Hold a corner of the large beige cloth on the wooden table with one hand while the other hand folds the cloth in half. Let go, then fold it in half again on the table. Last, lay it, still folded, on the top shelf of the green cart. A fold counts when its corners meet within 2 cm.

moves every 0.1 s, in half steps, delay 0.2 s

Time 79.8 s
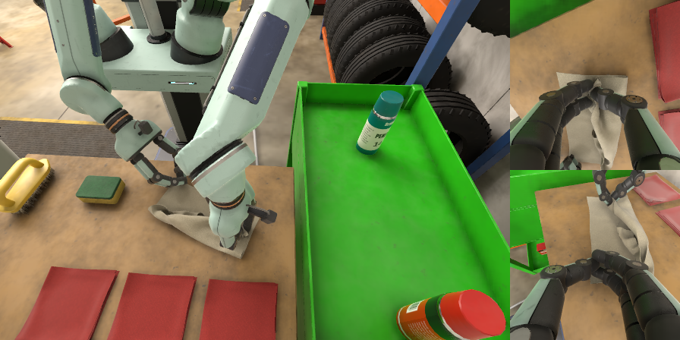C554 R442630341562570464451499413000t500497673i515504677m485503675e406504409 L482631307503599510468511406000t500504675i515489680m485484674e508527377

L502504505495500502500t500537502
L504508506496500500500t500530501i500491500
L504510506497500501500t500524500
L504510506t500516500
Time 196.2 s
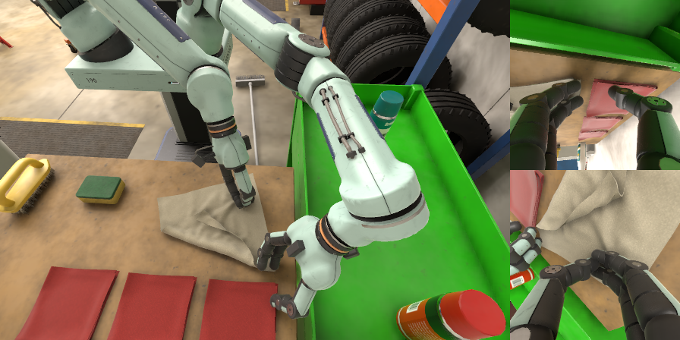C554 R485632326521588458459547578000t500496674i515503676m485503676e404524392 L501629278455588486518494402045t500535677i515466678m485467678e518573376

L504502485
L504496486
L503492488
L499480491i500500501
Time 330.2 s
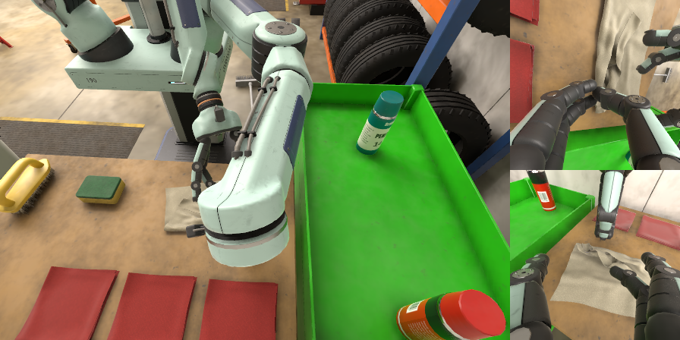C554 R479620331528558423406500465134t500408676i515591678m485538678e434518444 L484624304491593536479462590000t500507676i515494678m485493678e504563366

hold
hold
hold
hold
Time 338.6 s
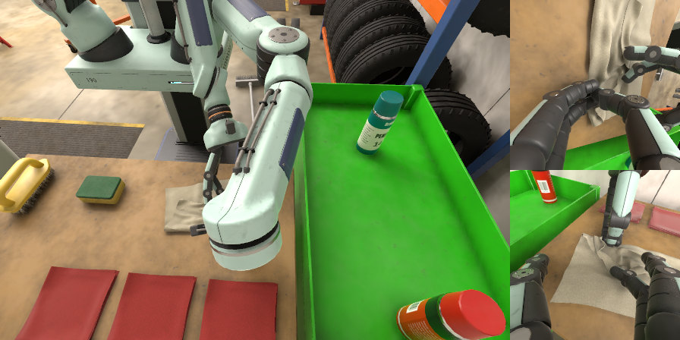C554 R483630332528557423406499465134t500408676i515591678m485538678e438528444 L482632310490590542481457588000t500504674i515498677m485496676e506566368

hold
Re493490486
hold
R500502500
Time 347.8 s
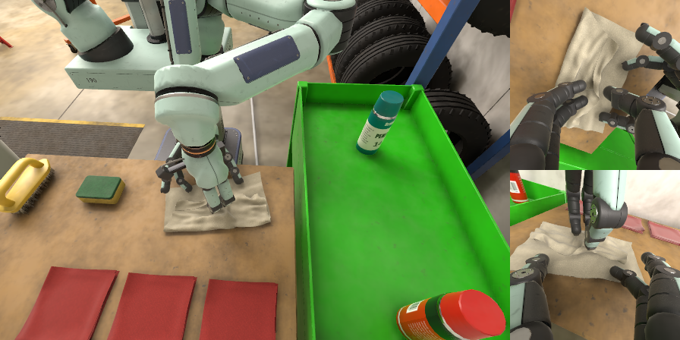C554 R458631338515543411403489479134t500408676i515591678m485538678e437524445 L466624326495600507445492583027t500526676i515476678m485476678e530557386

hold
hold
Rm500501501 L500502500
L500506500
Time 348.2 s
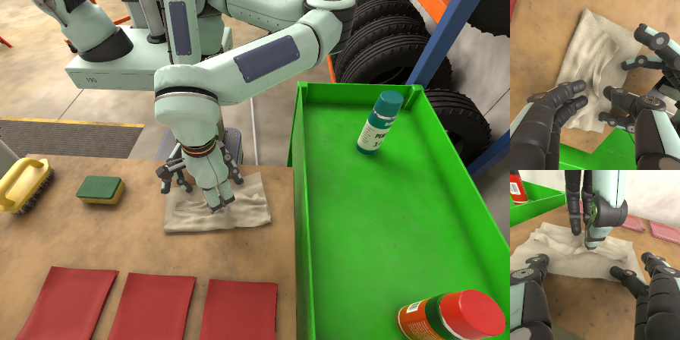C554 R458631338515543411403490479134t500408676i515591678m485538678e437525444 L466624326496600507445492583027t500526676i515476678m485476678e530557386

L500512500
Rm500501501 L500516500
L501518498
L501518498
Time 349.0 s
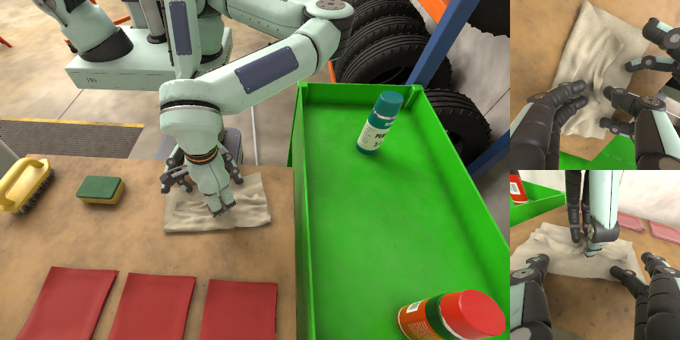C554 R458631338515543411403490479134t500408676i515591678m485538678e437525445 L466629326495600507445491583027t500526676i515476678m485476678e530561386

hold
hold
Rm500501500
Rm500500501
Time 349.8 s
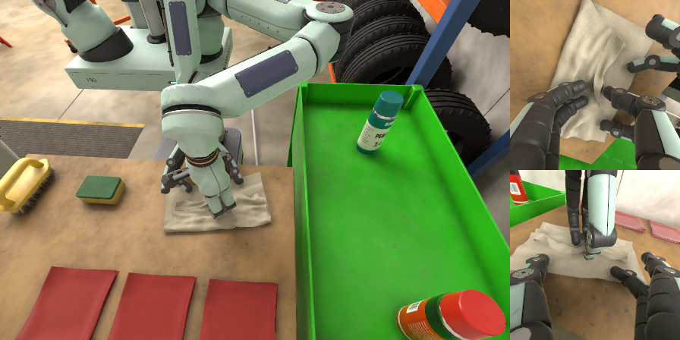C554 R458631338515543411403490479134t500408676i515591678m485539678e437525444 L466631326495600507445492583025t500525676i515477678m485477678e530562386

Rm500499501 L496502505t500496500i500505500m500505500
Rm500499499 Lt500496500i500505500m500505500
Rm500499498 L498500504t500496500i500505500m500505500
Rm500499497 L498500504t500496501i500506500m500505500
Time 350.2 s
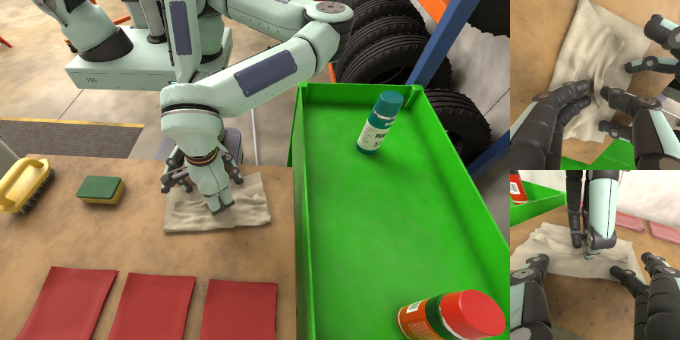C554 R458631338515543411403489479134t500408676i515591678m485538679e437525445 L465631327496600507445492583014t500520676i515483678m485483678e530562386

L497500503t500496501i500506500m500505500
L497500503t500495500i500506500m500505500
L497500503t500494500i500506500m500505500
Rm500500502 Lt500494500i500506500m500505500e502510501
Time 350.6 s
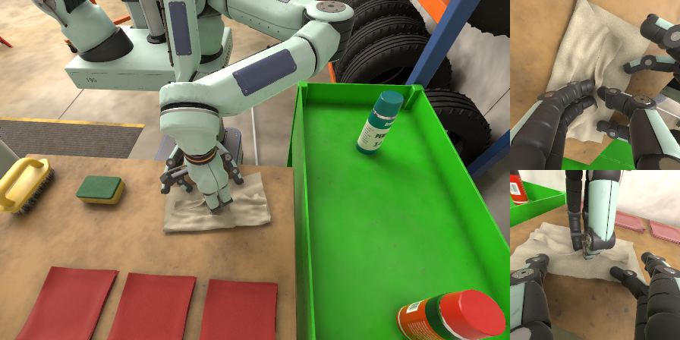C554 R458631338515543411403490479134t500408676i515591678m485538676e437525444 L465631328496600507445492583003t500515677i515490679m485489678e530562386

Rm500500503 Lt500494500m500505500
Rm500498503 L500502500t500493499i500504499m500505500
Rm500499503 Lt500492497i500508497m500505498
Rm500500502 Lt500481490i500517492m500514493
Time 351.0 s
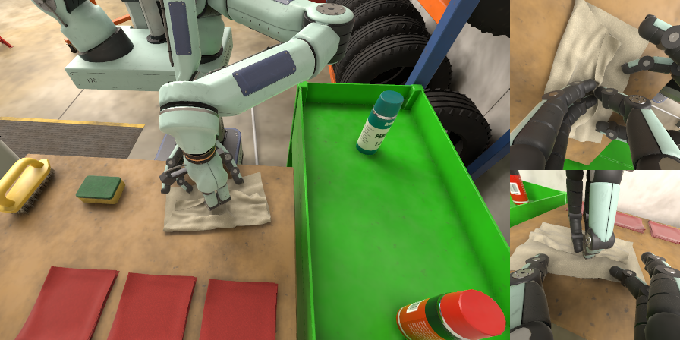C554 R458631338515543411403490479134t500408676i515591678m485538678e437525444 L465631328495600507445492583000t500510678i515493680m485493679e530563386

Rm500501500 Lt500472483i500525487m500522488
Rm500502498 Lt500470482i500526486m500523488
Rm500503497
Rm500504497 L500500500
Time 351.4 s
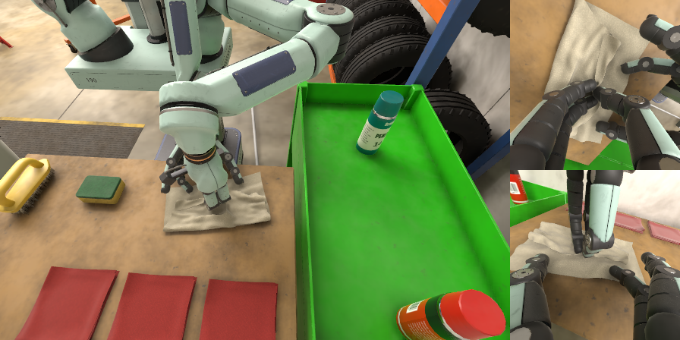C554 R458631339515543411403489479133t500408676i515591678m485538680e437525445 L465631328495600507445492583000t500508677i515494679m485495678e530563386

Rm500503497
Rm500501499
Rm500499501
Rm500498502
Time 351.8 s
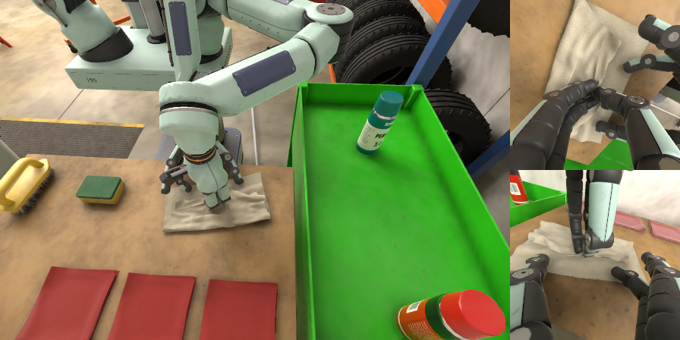C554 R458631338515543411403490479135t500408676i515591678m485541676e437525444 L465631328496600507445492583000t500507677i515495679m485496678e530563386

Rm500496503
Rm500493503
Rm500492503
hold
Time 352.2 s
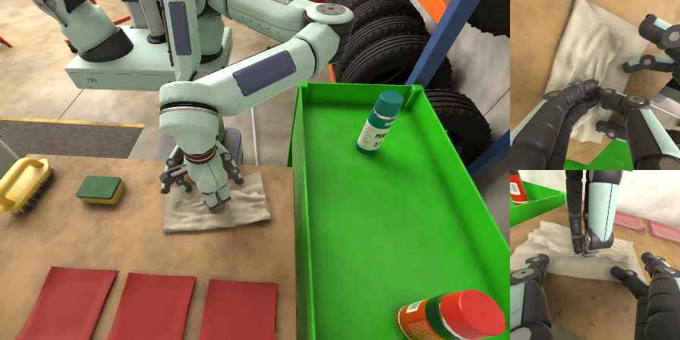C554 R457631338515543411403490479135t500408676i515591678m485540677e437525444 L465631328495600507445492583000t500507676i515495679m485496678e530563386

hold
Rm500497498
Rm500502497
Rm500508497
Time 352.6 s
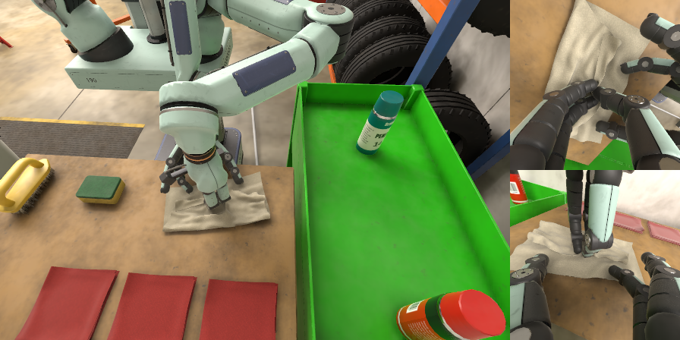C554 R457631338514543411403489479134t500407676i515591678m485536681e437525445 L465631328495600507445492583000t500507676i515495679m485496678e530563386

Rm500508497
Rm500507497
Rm500502499
Rm500497501
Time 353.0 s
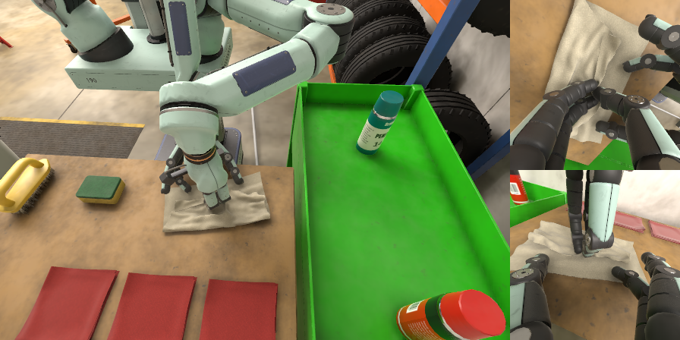C554 R458631338515543411403490479136t500408676i515591678m485542676e437525444 L465631328495600507445492583000t500507676i515495679m485496678e530563386

Rm500495502
Rm500494503
Rm500492503
Rm500491503
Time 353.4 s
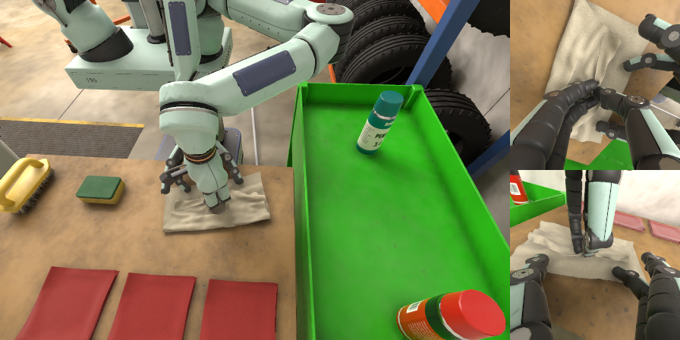C554 R457631338515543411403490479136t500408676i515591678m485542677e437525444 L465631328495600507445492583000t500507676i515495679m485496678e530563386

Rm500489501
Rm500490499
Rm500492497
Rm500499497
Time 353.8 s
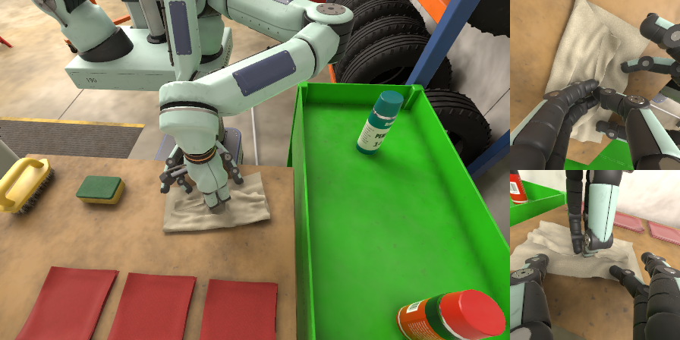C554 R457631338515543411403489479134t500407676i515591678m485537681e437525445 L465631328496600507445492583000t500507676i515495679m485496678e530563386

Rm500505497
Rm500508497
Rm500510498
Rm500510500
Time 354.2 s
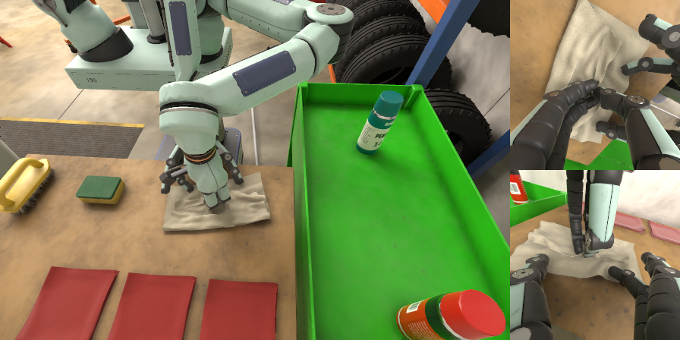C554 R458631338515543411403490478132t500408676i515591678m485535677e437525444 L465631328495600507445492583000t500507676i515495679m485496678e530563386

Rm500501502
Rm500496502
Rm500493502
Rm500489502
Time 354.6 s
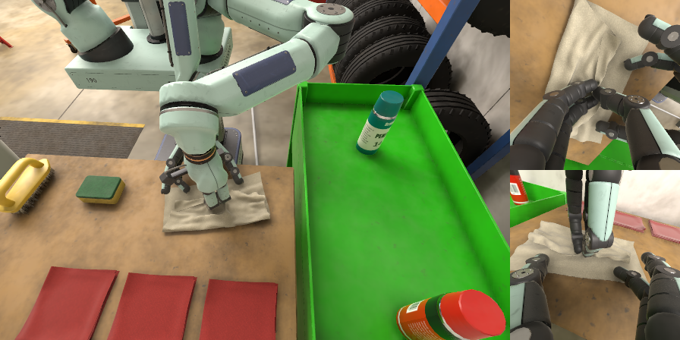C554 R458631338515543411403491479137t500408676i515591678m485545676e437525444 L465631328495600507445492583000t500507676i515495679m485496678e530563386

Rm500488502
Rm500486500
Rm500487498
Rm500491497
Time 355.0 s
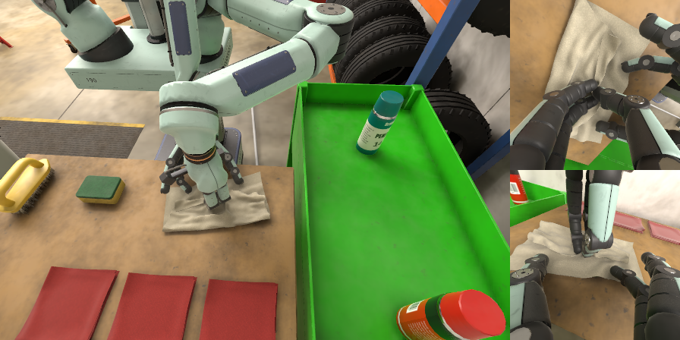C554 R457631338515543411403489479134t500407676i515591678m485538680e437525445 L465631328496600507445492583000t500507676i515495679m485496678e530563386

Rm500498497
Rm500505497
Rm500510498
Rm500513499
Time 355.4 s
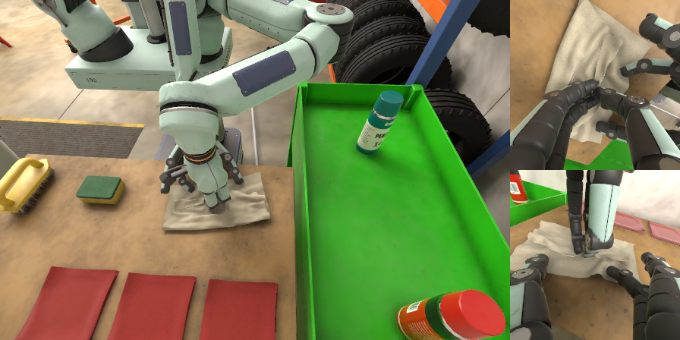C554 R457631338515543411403489479131t500408676i515591678m485532677e437525445 L465631328495600507445492583000t500507676i515495679m485496678e530563386

Rm500515501
Rm500504502
Rm500496502 L501496498
Rm500492501 L500492496
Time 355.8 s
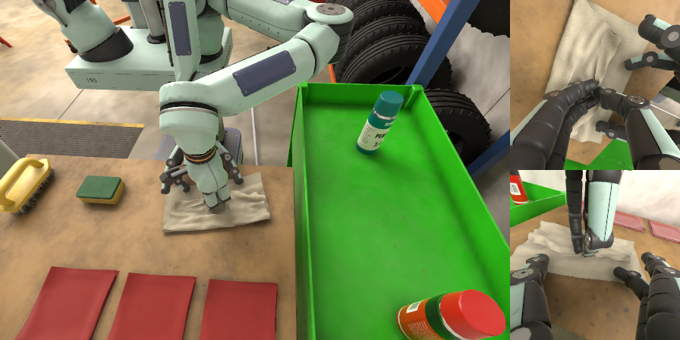C554 R458631338515543411403491479138t500408676i515591678m485547676e437525444 L465631328495600507445492583000t500507676i515495679m485496678e530563386

Rm500487501 L498486495
Rm500487501 L499482493
Rm500486500 L499478491
Rm500487499 L500476489
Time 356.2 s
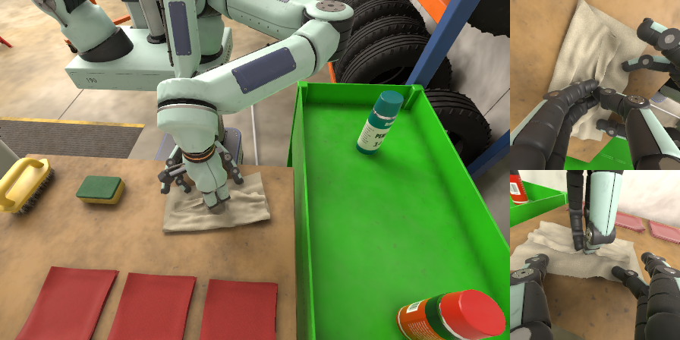C554 R457631338515543411403490479135t500407676i515591678m485540678e437525444 L464629328495600507445492583000t500507676i515495679m485496678e530561386

Rm500491498 L500476489
Rm500496498 L499476487502502501500
Rm500503497 L501476483502506501500
Rm500509497 L502474481502510501500
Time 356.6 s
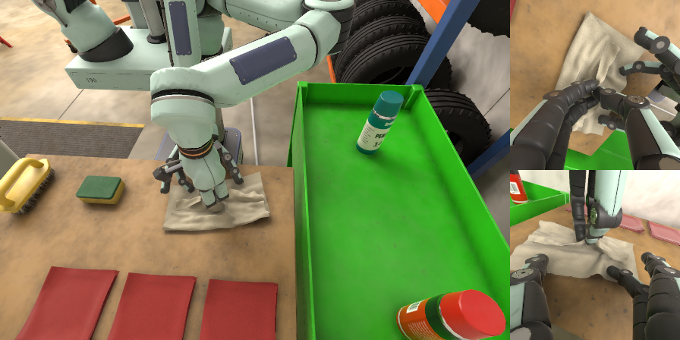C554 R457631338515543411403489479131t500407676i515591678m485532678e437525445 L464624326495600507445491583000t500507676i515495679m485496678e529557385

Rm500512498 L502474479502510501500e486494487
Rm500516501 L501474477502512501500
Rm500504502 L501476477504512502500
Rm500496502 L501474477502512501500
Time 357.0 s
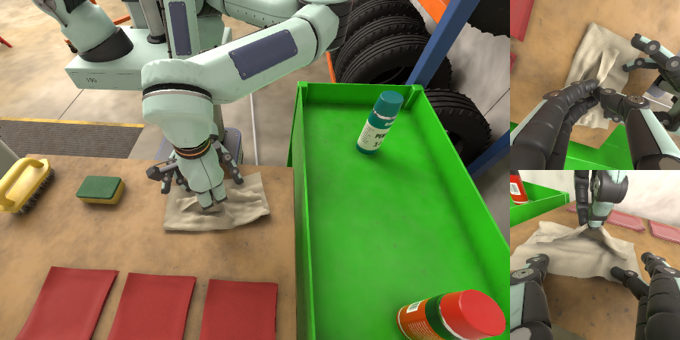C554 R458631338515543411403490479134t500408676i515591678m485539675e437525444 L465619322495599509450490586000t500507676i515495679m485496678e526554383

Rm500493501 L501474477502512501500
Rm500489501 L501474477502512501500
Rm500488501 L501476478502510501500
Rm500488501 L502478481502510501500
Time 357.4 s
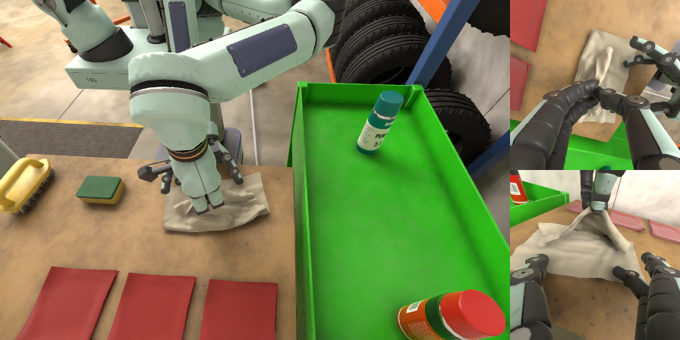C554 R457631338515543411403490479136t500408676i515591678m485542678e437525444 L465612317495599511459488590000t500507676i515495679m485496678e522552380

Rm500488500 L503482484502508501500
Rm500491499 L500488489
Rm500495498 L501496494500502500500
Rm500500497
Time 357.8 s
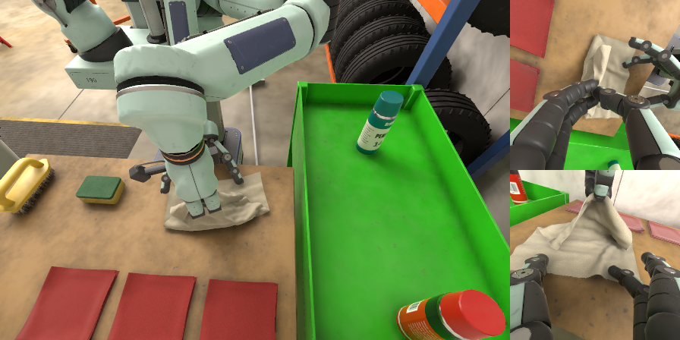C554 R457631338515543411403489479133t500407676i515591678m485534679e437525445 L465608313495599513465486593000t500507676i515495679m485496678e519549377

Rm500506497
Rm500510497
Rm500513499
Rm500508501 L500500500
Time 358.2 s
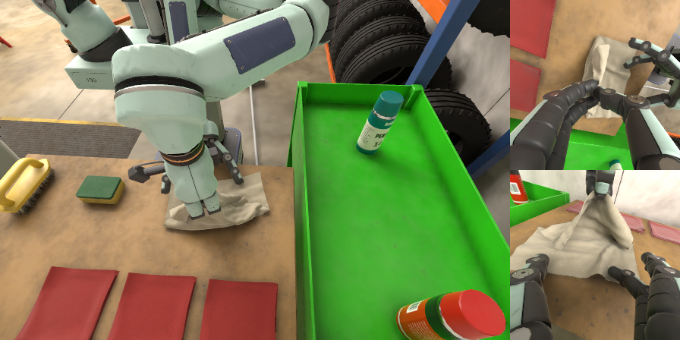C554 R458631338515543411403490479133t500408676i515591678m485536676e437525444 L465608313495599513466486593000t500507676i515495679m485496678e518549377

Rm500499503
Rm500494502
Rm500491502
Rm500488501
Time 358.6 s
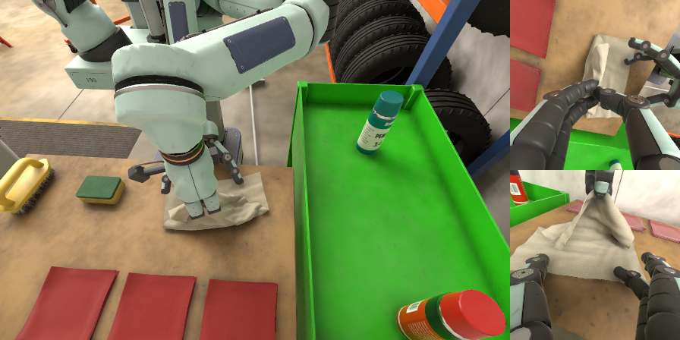C554 R457631338515543411403490479137t500408676i515591678m485544677e437525444 L465608313495599513465486593000t500507676i515495679m485496678e518549377

Rm500487501
Rm500486500
Rm500489498
Rm500493497
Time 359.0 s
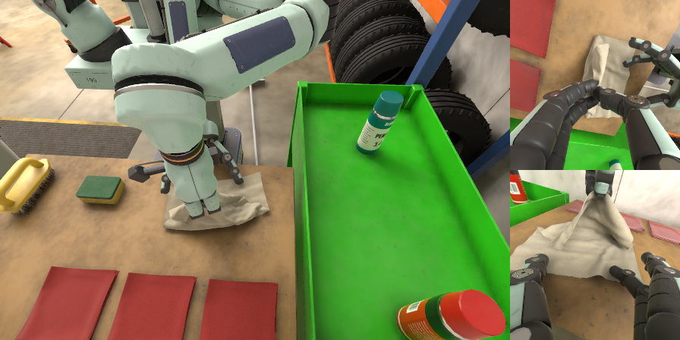C554 R457631338515543411403489479134t500407676i515591678m485537679e437525444 L465608313495599513465486593000t500507676i515495679m485496678e518549377

Rm500501497
Rm500507497
Rm500511498
Rm500515500
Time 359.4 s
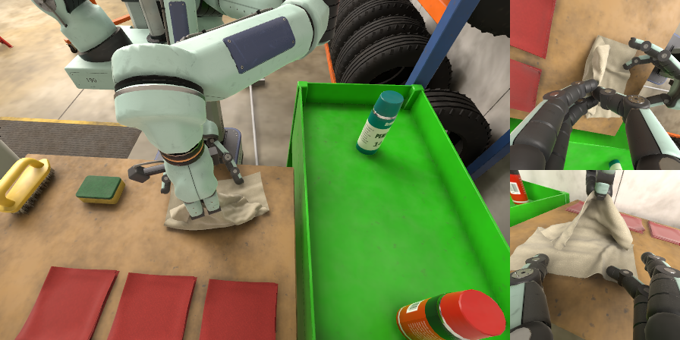C554 R458631338515543411403490479131t500408676i515591678m485532677e437525445 L465608313495599513465486593000t500507676i515495679m485496678e518549377

Rm500508502
Rm500499502
Rm500494502
Rm500490502
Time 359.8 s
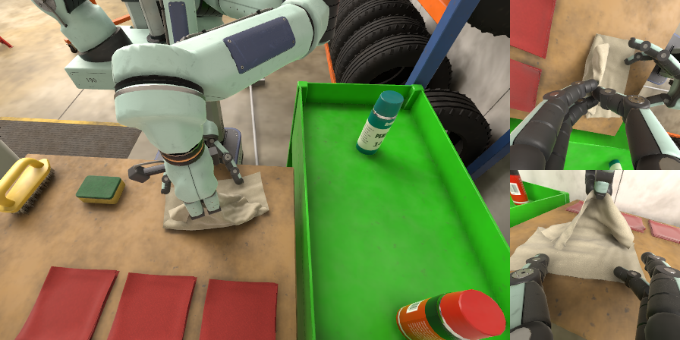C554 R458631338515543411403491479137t500408676i515591678m485545677e437525444 L465608313495599513465486593000t500507676i515495679m485496678e518549377

Rm500488501
Rm500486500
Rm500486499
Rm500489498
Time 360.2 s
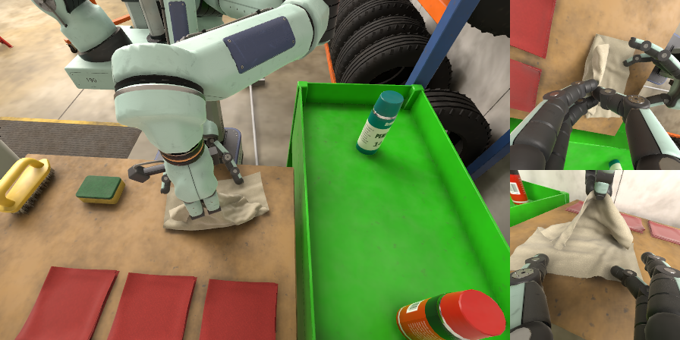C554 R457631338515543411403490479134t500407676i515591678m485538679e437525444 L465608313495599513465486593000t500507676i515495679m485496678e518549377

Rm500495497
Rm500501497
Rm500508497
Rm500513499
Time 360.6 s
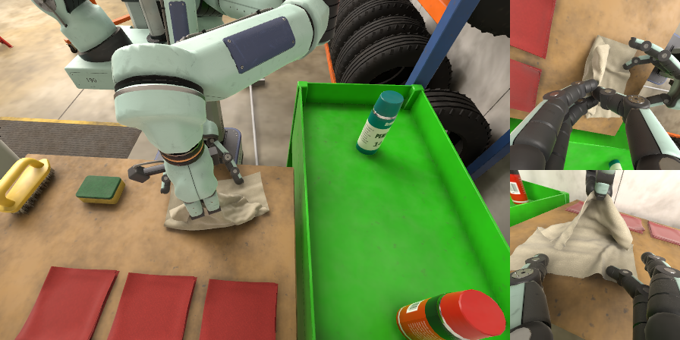C554 R457631338515543411403489479131t500407676i515591678m485531678e437525445 L465608313495599513465486593000t500507676i515495679m485496678e518549377

Rm500518501
Rm500506503
Rm500497502
Rm500493501
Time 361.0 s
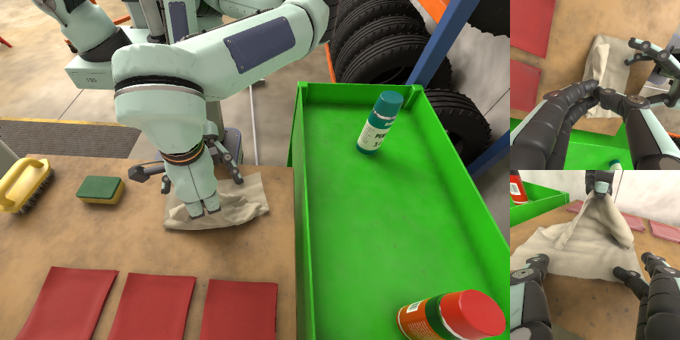C554 R458631338515543411403490479136t500408676i515591678m485543676e437525444 L465608313495599513465486593000t500507676i515495679m485496678e518549377

Rm500487501
Rm500486500
Rm500485500
Rm500487499
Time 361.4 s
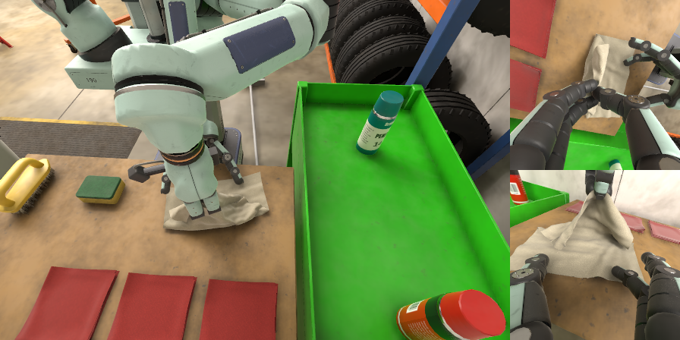C554 R457631338515543411403490479135t500407676i515591678m485540679e437525444 L465608313495599513465486593000t500507676i515495679m485496678e518549377

Rm500492498
Rm500498498
Rm500504497
Rm500510498
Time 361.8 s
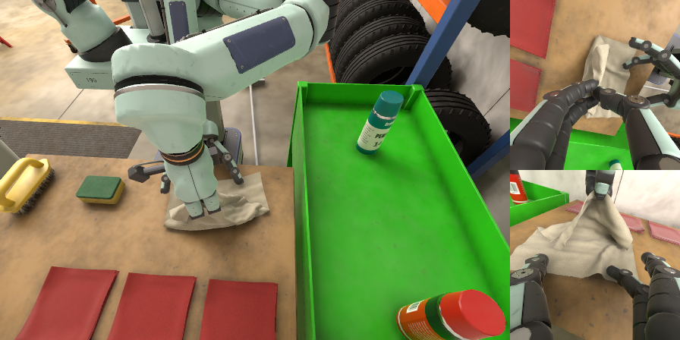C554 R457631338515543411403489479132t500407676i515591678m485532679e437525445 L465608313495599513465486593000t500507676i515495679m485496678e518549377

Rm500513499
Rm500517501
Rm500505502
Rm500496502
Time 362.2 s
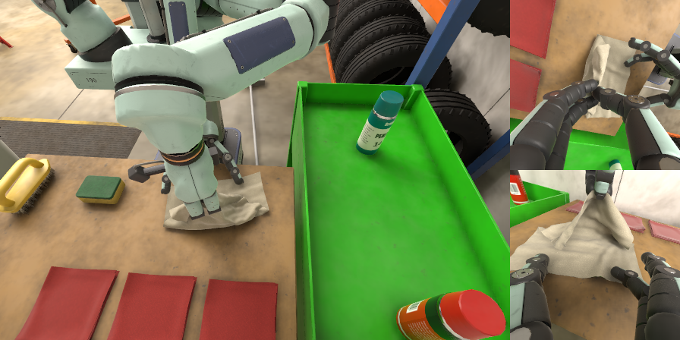C554 R458631338515543411403490479134t500408676i515591678m485540676e437525444 L465608313495599513465486593000t500507676i515495679m485496678e518549377

Rm500492501 L499500502
Rm500487501 L498500506502502501500
Rm500486500 L496498514e504504502
Rm500486500 L495498522504504500500
